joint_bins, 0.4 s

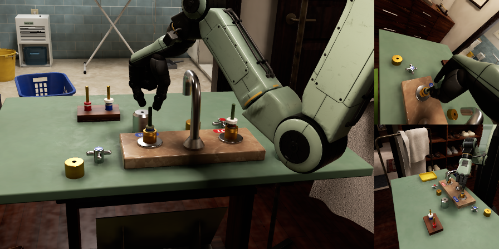R joints -10 9 121 6 -96 -11, 547 96 940, -1 -1 -100, 93 38 -1, 9, tips 20 36 148, 21 77 150, 8 53 90, -13 48 79. Torso joints 645. Base. Camera -272 558 1278, 76 -53 -39, -56 -83 4

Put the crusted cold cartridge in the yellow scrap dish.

131 120 122 130 143 125 12 128 130 128 128 126 128 128 128 127 128 128 129 128 128 128 128
